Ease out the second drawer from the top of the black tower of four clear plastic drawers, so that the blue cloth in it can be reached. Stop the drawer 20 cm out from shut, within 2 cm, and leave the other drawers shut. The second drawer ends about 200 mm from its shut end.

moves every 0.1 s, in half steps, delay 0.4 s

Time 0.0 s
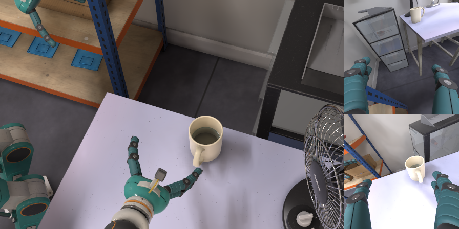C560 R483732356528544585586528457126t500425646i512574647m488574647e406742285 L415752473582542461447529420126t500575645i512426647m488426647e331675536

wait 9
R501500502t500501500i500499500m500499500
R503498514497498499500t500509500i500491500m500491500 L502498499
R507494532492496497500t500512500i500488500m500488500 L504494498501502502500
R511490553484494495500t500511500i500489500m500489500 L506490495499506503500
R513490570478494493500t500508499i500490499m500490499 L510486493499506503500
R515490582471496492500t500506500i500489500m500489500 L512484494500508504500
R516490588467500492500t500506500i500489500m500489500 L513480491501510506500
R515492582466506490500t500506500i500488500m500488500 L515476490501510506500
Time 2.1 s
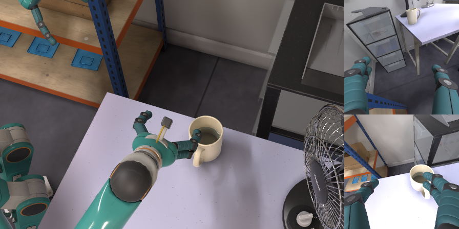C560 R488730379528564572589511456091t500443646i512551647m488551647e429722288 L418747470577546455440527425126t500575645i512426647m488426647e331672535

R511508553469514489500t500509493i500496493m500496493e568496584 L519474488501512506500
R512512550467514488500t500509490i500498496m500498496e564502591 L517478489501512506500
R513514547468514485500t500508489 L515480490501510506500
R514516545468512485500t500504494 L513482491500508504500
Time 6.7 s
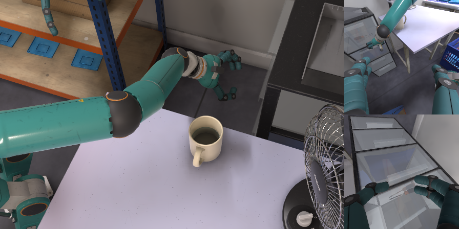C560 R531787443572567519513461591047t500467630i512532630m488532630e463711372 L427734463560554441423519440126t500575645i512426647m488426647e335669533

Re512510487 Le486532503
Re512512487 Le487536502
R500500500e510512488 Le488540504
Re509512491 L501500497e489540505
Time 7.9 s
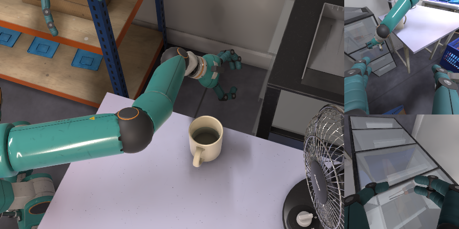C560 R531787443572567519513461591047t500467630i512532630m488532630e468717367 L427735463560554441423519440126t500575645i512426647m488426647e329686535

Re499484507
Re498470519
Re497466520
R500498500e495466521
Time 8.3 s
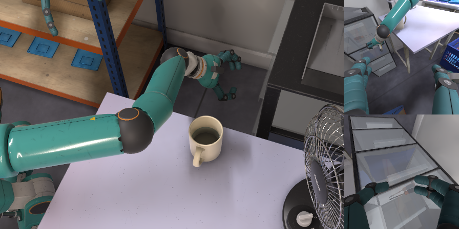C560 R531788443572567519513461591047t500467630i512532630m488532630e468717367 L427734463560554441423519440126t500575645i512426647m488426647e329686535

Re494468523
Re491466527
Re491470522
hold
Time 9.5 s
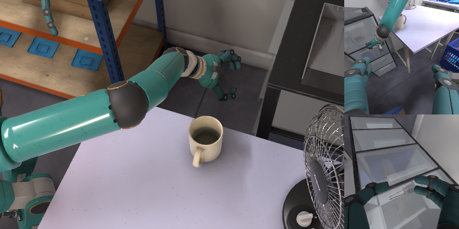C560 R532788442572567519513460591047t500467630i512532630m488532630e466706375 L427734463560554441423519440126t500575645i512426647m488426647e329687535

R539534484503498496500
R539524484
R540514486
R536508491
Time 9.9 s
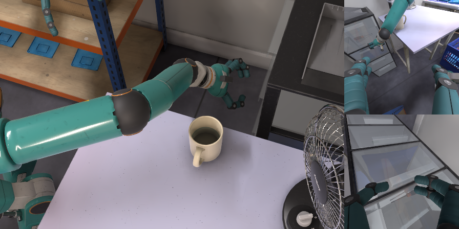C560 R539796439573565521511459590047t500467630i512532630m488532630e467713374 L427734463560554441423519440126t500575645i512426647m488426647e329687535

R529504499
R522500509
R517500516
R512498523
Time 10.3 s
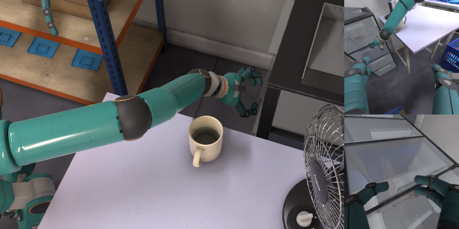C560 R547800436574564522510458590047t500467630i512532630m488532630e467718375 L427734463560554441423519440126t500575645i512426647m488426647e329687535

R513498525
R513498525i500501501
R506502521
R504500512
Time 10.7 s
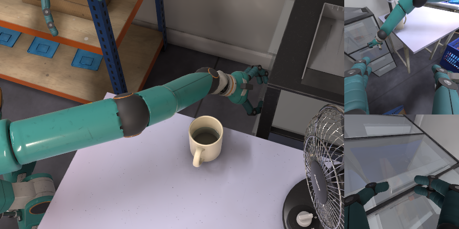C560 R551800439573564522510458590047t500467630i512531630m488532630e465723380 L427734463560554441423519440126t500575645i512426647m488426647e329687535

hold
hold
hold
R496502502t500504500i500495500m500495500
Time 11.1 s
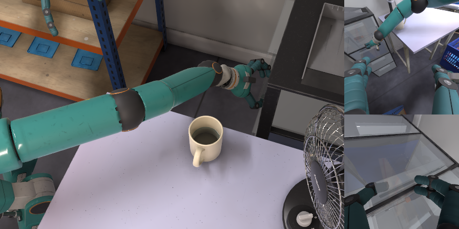C560 R553800444573564522510458590048t500467629i512532631m488532630e462727385 L427735463560554441423519440126t500575645i512426647m488426647e329687535

R491502505
R485500505i500495500
R476500510t500501500i500495500m500495500
R465500515i500495500m500495501
R455500518i500495500m500495500
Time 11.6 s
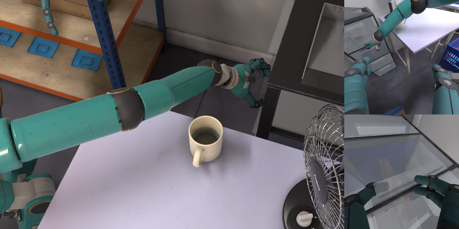C560 R553800444574564521510458590043t500469630i512529631m488529630e462726385 L427734463560554441423519440126t500575645i512426647m488426647e329687535

R447500523i500495500m500495500
R438502525i500495500m500495500
R435502526t500498500i500495500m500495500
R430502526i500495500m500495500
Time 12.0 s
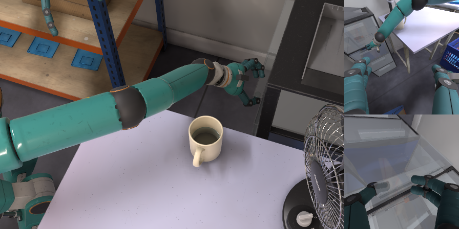C560 R546800446574564522510458590038t500469630i512524631m488523631e463722384 L427734463560554441423519440126t500575645i512426647m488426647e329687535

R430502526i500495500m500495500
R432502526i500495500m500495500
R434502525i500495500m500495500e491484518
R436502524i500495500m500495500e490488521
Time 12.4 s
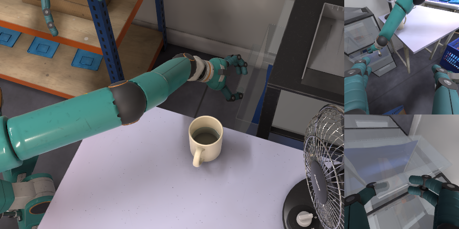C560 R533799451574564522509458590035t500467631i512520631m488518631e463717384 L427734463560554441423519440126t500575645i512426647m488426647e329687535

R439504522i500494500m500495500e490494521
R443504520501502502500m500495500e491494518
R452504516t500501500i500494500m500495500
R460504514t500501500i500494499m500494499
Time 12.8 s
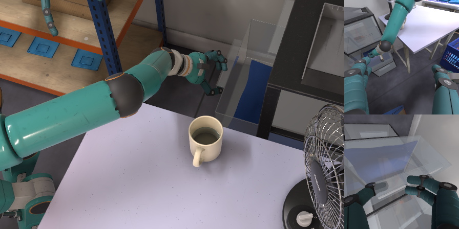C560 R519799457574564522509458590032t500465631i512517631m488512631e462714387 L427734463560554441423519440126t500575645i512426647m488426647e329687535

R469504509i500494499m500494499
R476506506i500494499m500495499
R484506504i500494499
R489506501
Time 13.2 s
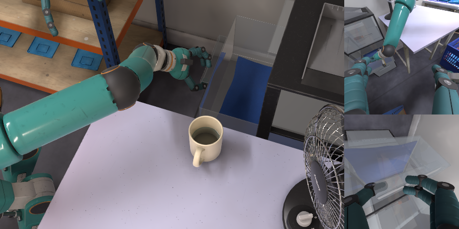C560 R509799460574563523508458590031t500464632i512514631m488509631e461712391 L427735463560554441423519440126t500575645i512426647m488426647e329687535

R493506499i500494499
hold
Rt500502500i500494500
Rm500498499
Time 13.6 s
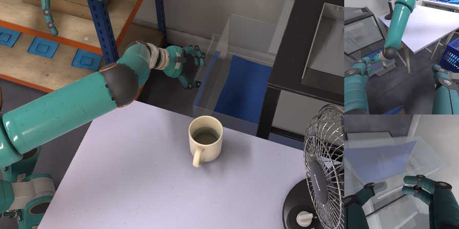C560 R506799462574563523508458590029t500463632i512511631m488508631e460712392 L427734463560554441423519440126t500575645i512426647m488426647e329687535

Rt500512497i500510500m500515499
Rt500507497i500525499m500530498
R499506498t500506497i500527498m500530498
R503502501t500502498i500526498m500515499
R501500497i500508499m500503500
R499500494t500500499i500498501m500497501
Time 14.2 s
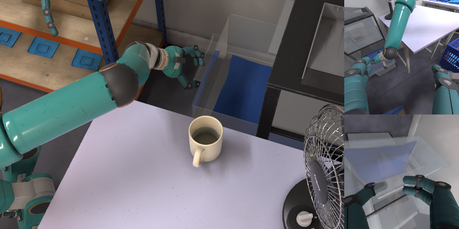C560 R506799461574564523508458590030t500466632i512513630m488513631e460712392 L427734463560554441423519440126t500575645i512426647m488426647e329687535

R498500487t500499500i500494502
R496500479
R491500473t500498500
R487498471
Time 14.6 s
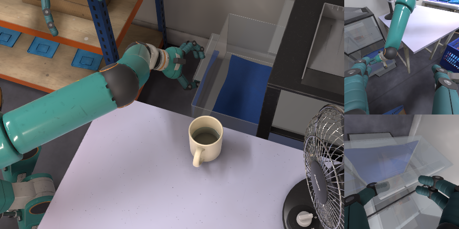C560 R506800460574564522509458590049t500469630i512537629m488534630e460712391 L427734463560554441423519440126t500575645i512426647m488426647e329687535

R483498471i500499500
R474492480
R463482490t500498503i500504506m500505506
R455470500t500494510i500509515m500509515
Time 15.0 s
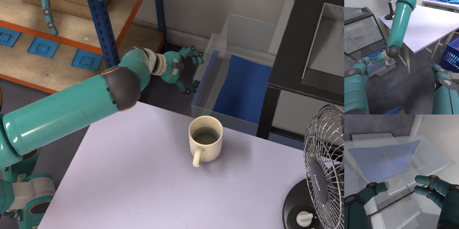C560 R504800455574564522510458590048t500467630i512533631m488532631e462710387 L427734463560554441423519440126t500575645i512426647m488426647e329687535

R447460507t500488515
R446448514m500504508
R450442516i500504503m500504503
R458450515t500499502
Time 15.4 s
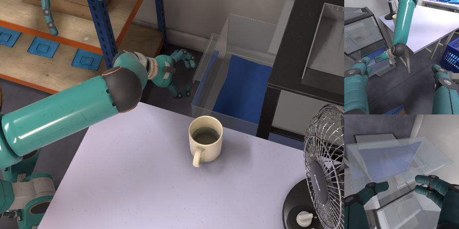C560 R498797452574564522510458590052t500466631i512535634m488535634e463708386 L427734463560554441423519440126t500575645i512426647m488426647e329687535

R470462511m500503501
R485480505t500499500
Rt500499500
R500500500
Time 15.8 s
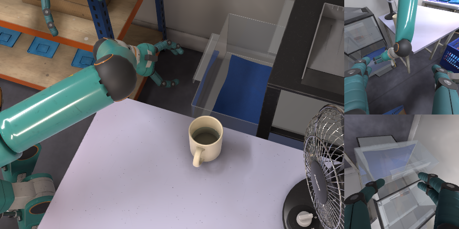C560 R485784455574564522509458590072t500454646i512544646m488544646e460698388 L427734463560554441423519440126t500575645i512426647m488426647e329687535

hold
hold
hold
hold
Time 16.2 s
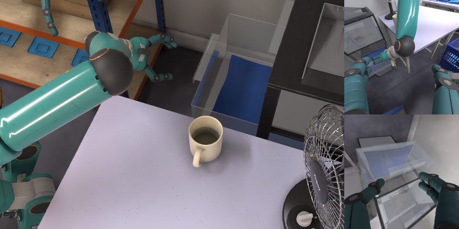C560 R483781456574564522510458590074t500454646i512545646m488545646e459696389 L427735463560554441423519440126t500575645i512426647m488426647e329687535

hold
hold
hold
hold
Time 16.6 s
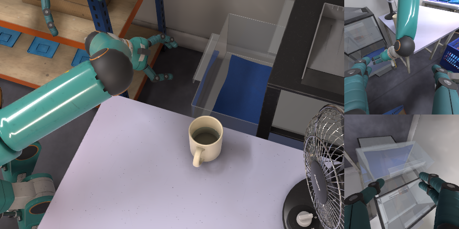C560 R483781456574564522510458590074t500454646i512545646m488545646e459696389 L427734463560554441423519440126t500575645i512426647m488426647e329687535

hold
hold
hold
hold
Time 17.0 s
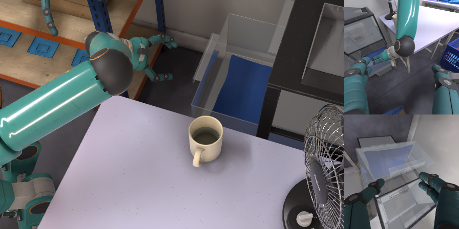C560 R483781456574564522510458590074t500454646i512545646m488545646e459696389 L427734463560554441423519440126t500575645i512426647m488426647e329687535

done
